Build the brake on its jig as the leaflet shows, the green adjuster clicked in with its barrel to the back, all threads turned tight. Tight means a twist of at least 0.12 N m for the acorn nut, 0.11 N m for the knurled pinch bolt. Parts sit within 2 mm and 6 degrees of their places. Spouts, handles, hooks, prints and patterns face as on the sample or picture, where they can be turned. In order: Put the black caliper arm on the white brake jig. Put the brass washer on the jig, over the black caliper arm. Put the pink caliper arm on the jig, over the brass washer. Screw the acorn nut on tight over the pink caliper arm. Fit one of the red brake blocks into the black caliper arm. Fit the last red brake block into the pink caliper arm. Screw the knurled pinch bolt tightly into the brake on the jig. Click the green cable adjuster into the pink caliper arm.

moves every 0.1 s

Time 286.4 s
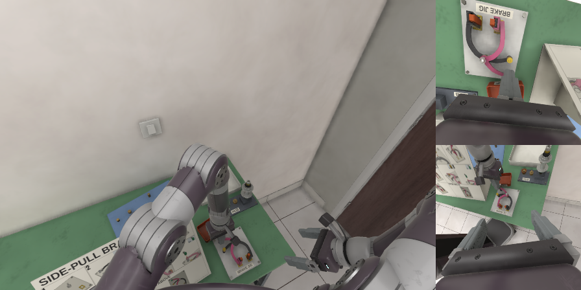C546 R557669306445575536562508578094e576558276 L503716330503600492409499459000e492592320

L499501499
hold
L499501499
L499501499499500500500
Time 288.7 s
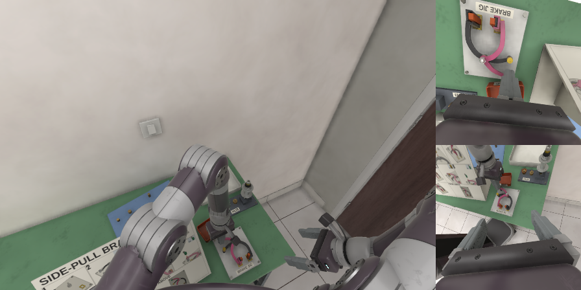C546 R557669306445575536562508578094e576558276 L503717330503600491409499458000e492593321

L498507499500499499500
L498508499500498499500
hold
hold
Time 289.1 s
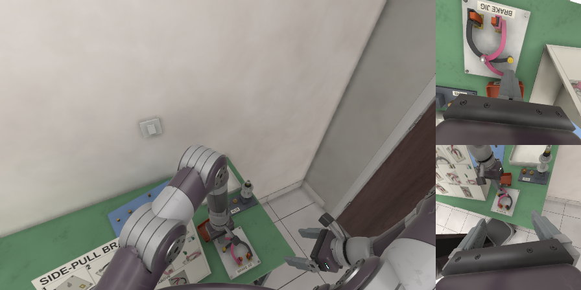C545 R557669306445575536562508578094e576558276 L503717331504600492410500457000e491593321

L498509499
hold
hold
hold
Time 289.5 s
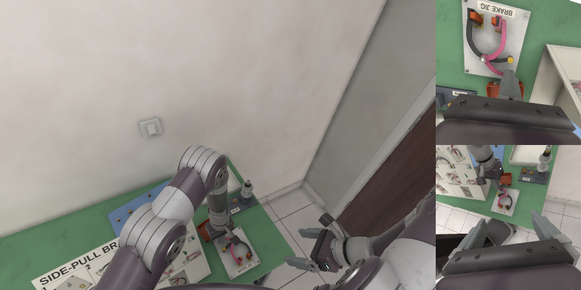C545 R557669307445575536562508578094e576558276 L503717331504600493410500457000e491593321

L498510498
hold
L498511498
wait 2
L498506499
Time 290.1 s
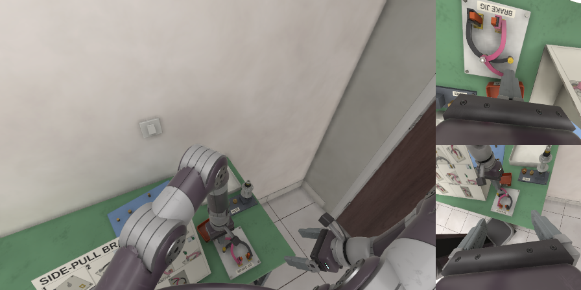C545 R557669307445575536562508578094e576558277 L503717331504600493410500457000e491593321

L498501499498500501510
L497496501
L497491503499500500525
L497489505499501500500
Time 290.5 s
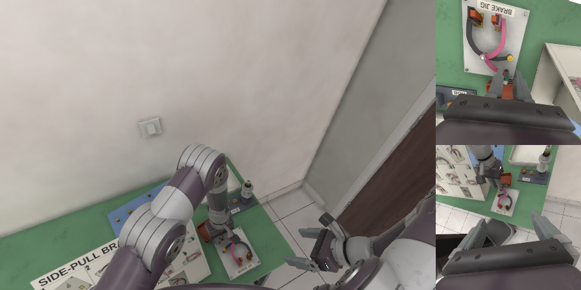C546 R557669306445575536562508578094e576558275 L502715330503600491410499457025e491591320

L497493505
L497497503
hold
hold
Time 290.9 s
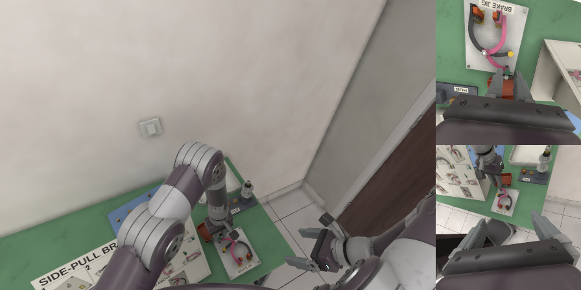C546 R557669306445575536562508578094e576558275 L501714332503599490410498457025e489590321

hold
hold
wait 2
L500494499
L501489499501501499500
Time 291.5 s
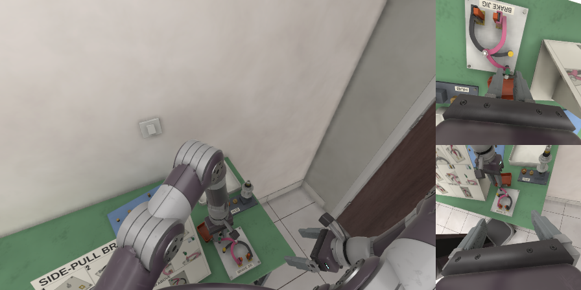C546 R557669306445575536562508578094e576558275 L502712332503599490409498458025e489589320

L502489499502504499500
L505493499502507500500
L509497499502511501500
L513499498502514501497
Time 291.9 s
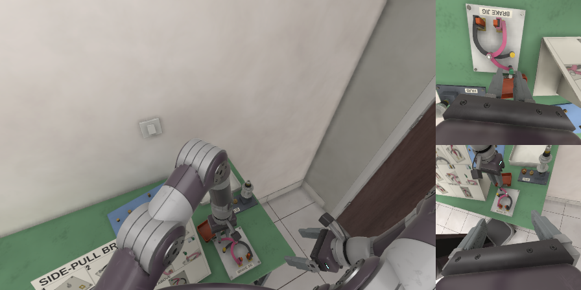C546 R557669306445575536562508578094e576558276 L505710332501600493405499470023e491587318

L515499498502516500500
L516499497503518500500
L516500497503519500500
L515500497503518500500
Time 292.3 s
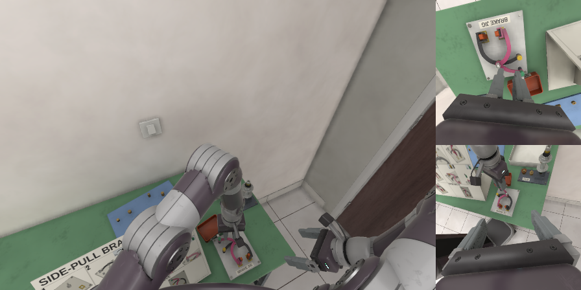C546 R557669306445575536562508578094e576558276 L512710331499600497400499496022e497587315

L514499498503516499500
L513499498502514499500
L509502498502510499500
L504506498501506500500
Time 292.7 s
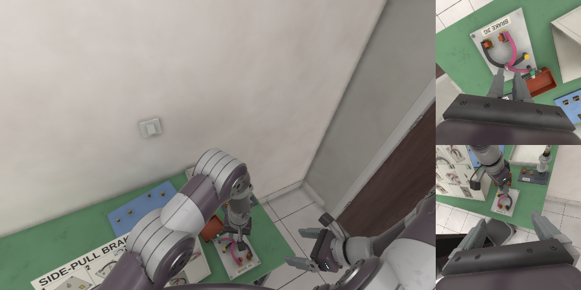C546 R557669306445575536562508578094e576558276 L517711331500600500401500515022e500588312

L501508499
L500509500
L499508499
L499505499
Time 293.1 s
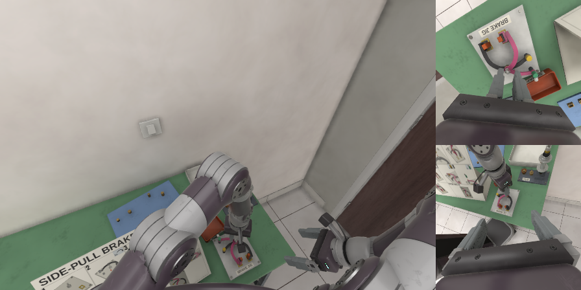C546 R557669306445575536562508578094e576558275 L518714331499600500401499516022e502592313

hold
hold
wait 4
L499505500501500499500
L499511500
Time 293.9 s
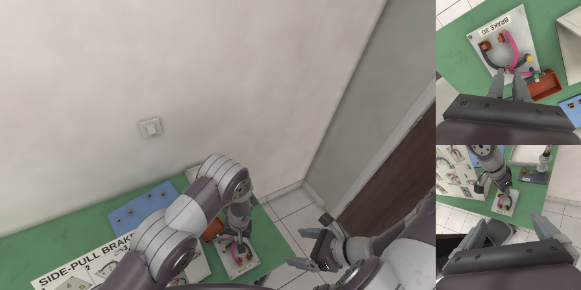C546 R557669306445575536562508578094e576558276 L518716331500600500401500516022e502593313

L499513500
L500511500
L499506500501500499500
L499501499
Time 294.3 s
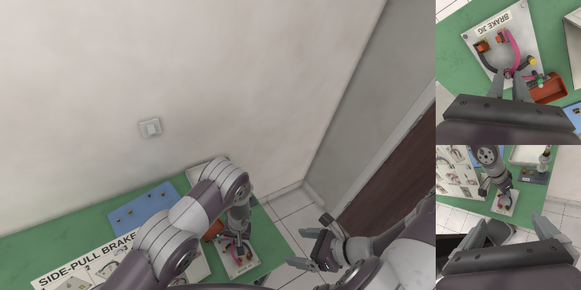C546 R557669306445575536562508578094e576558275 L518720331501600501401501516022e502597314

hold
hold
hold
L499500499499500500478
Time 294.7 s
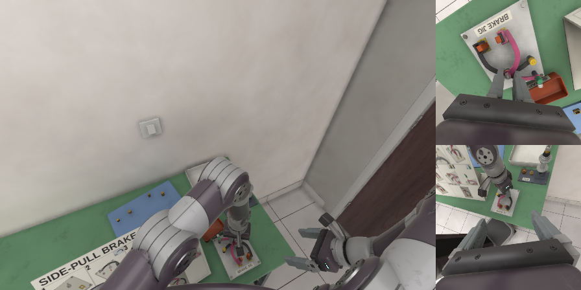C546 R557669306445575536562508578094e576558276 L518720331501600501401501516022e502597314

L499500499499500501500
hold
hold
hold
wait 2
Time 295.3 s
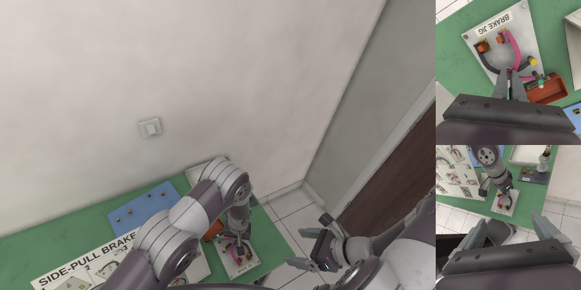C546 R556669306445575536562508578094e575558276 L518721331500600500401500515011e502597314

L498499499500507500500
L498499499500513500500
L498499499500516500500
L498499499500515500500
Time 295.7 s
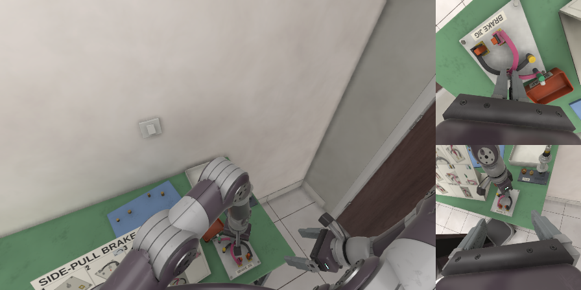C546 R556669306445575536562508578094e575558276 L518720331501600500404500529011e502597314

L498499499500510501500
hold
hold
L499499499500502500510
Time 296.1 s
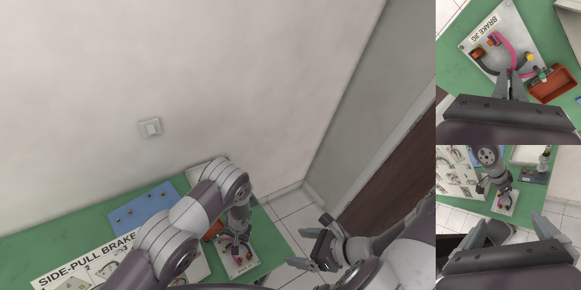C546 R556669306445575536562508578094e575558276 L518720331500600500407500536011e502597314

L499499499500502500509
hold
L500500499
hold
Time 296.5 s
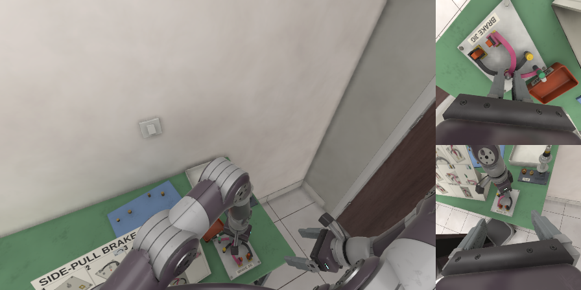C546 R557669306445575536562508578094e576558276 L518721331500600500407500538020e503597314

hold
L499499500
hold
hold
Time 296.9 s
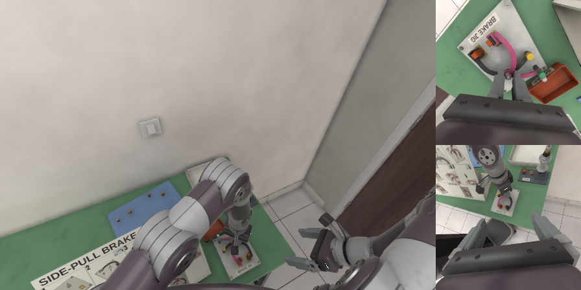C546 R557669306445575536562508578094e576558276 L518721331500600500407500538020e503598314

L499493499500499500500
L499487498500498500500
L500479498
L500473498500500500512
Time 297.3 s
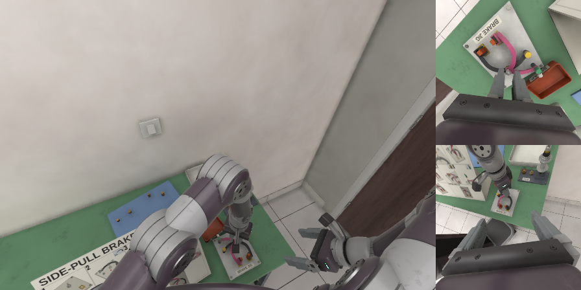C546 R557669306445575536562508578094e576558275 L518716331500600500407500536020e502593313

L502475497500500500500
L506480494500500500516
L511478489
L514475487
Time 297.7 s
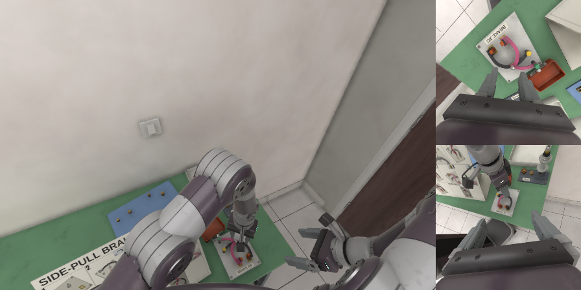C546 R557669306445575536562508578094e576558275 L521706328500600501407500536045e502584308

L511479489
L506486493
L502494496
L500498498
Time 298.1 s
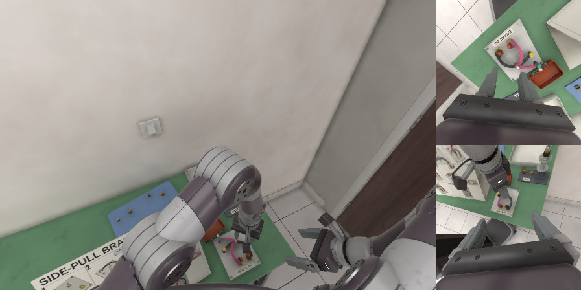C546 R557669306445575536562508578094e576558276 L524699325500600500407500536045e503579304

hold
hold
L500500498500498500496
L500501497500495500484
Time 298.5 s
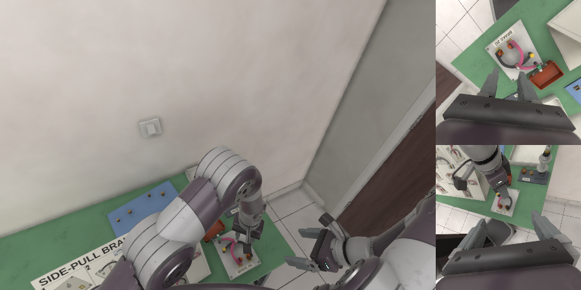C546 R557669306445575536562508578094e576558276 L525699325500600500406500534029e503579304

L501502496499491500500
L503503494498487500485
L504504492498484500500
L504505491499483500486
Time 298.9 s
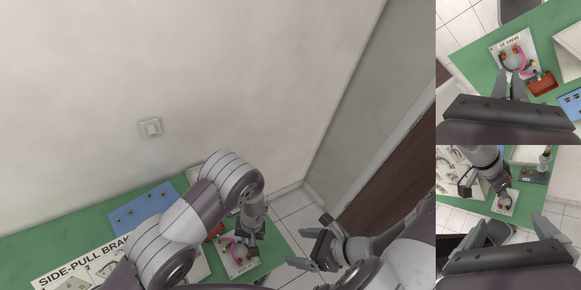C546 R557669306445575536562508578094e576558276 L526701322500600498401500514000e504581304

L504505491498482500500
L504505491498482500500
L504505491498482500500
L505505491498482499500
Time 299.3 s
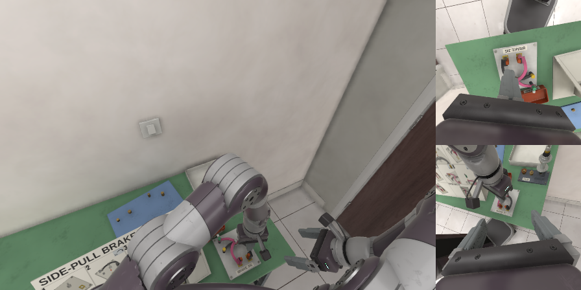C546 R557669306445575536562508578094e576558276 L528704319500600495401500487000e506583303

L505505491498482499500
L505505491499482499500
L504504493499485499500
L502505494499488499500
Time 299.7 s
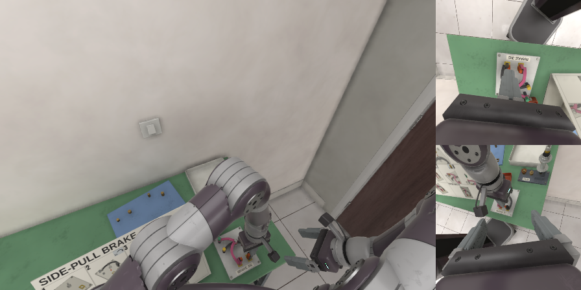C546 R556669306445575536562508578094e576558276 L531706316503600493407500463000e508585302

L501510496499492499500
L500515497499496500500
L500515499
L500512500
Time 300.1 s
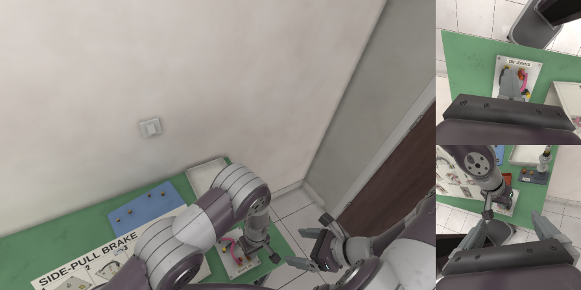C546 R556669306445575536562508578094e576558276 L531712315503600492409500458000e509590303

L499507499
hold
hold
hold
L499501499
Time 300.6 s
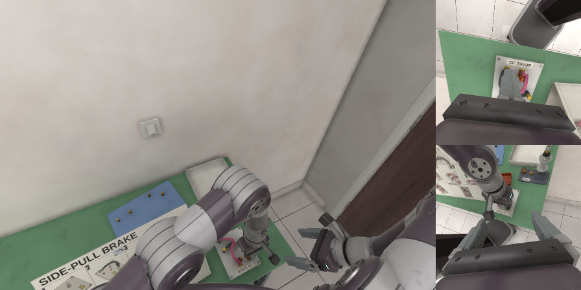C546 R556669306445575536562508578094e576558276 L531714315503600492409500458000e510592304

L500503499
L500505499501499499500
L500506499
L500505499
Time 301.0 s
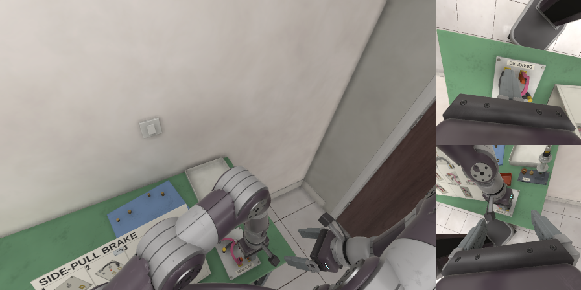C546 R556669306445575536562508578094e576558276 L532716315504600493410501457000e510594304

L499503499
L499502499
L499503499
hold
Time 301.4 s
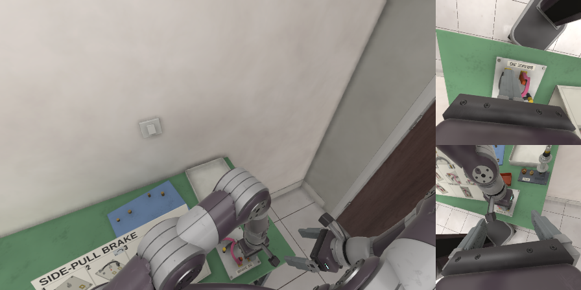C546 R557669306445575536562508578094e576558276 L532717315504600493410501457000e511594304

hold
L499504499
L498505499499501500500
L498507499
L498508499
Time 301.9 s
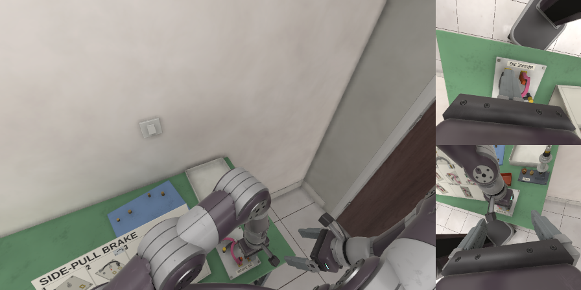C546 R557669306445575536562508578094e576558276 L532717315504600493409501458000e511594305

L498509499499500500500
L498510499498500500500
hold
hold
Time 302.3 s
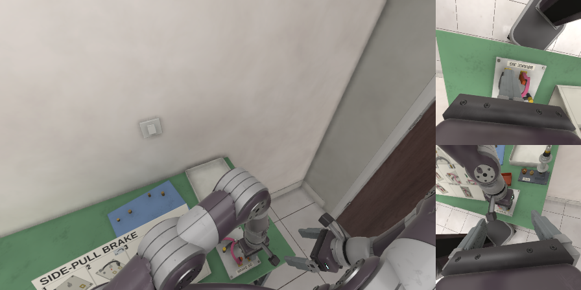C545 R557669307445575536562508578094e576558277 L532717316504600492409500458000e511595305

L498511499
L498512499
L498514499
hold
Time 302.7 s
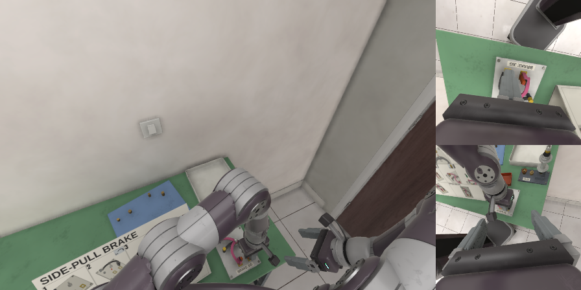C545 R557669307445575536562508578094e576558277 L532717316504600493409500458000e511595305

L498514499
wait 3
L497514499498501500500
L497515499
L497516498
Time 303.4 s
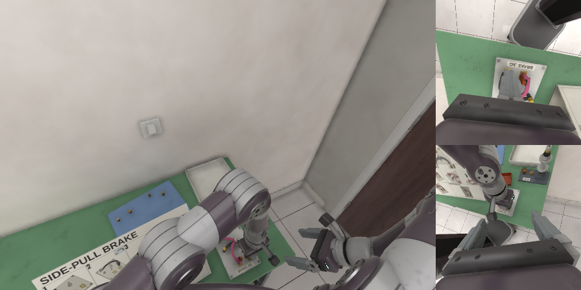C545 R557669307445575536562508578094e576558277 L532717316504600493409500458000e511595306

L497517498
hold
hold
L497518498497500500500
L497519498
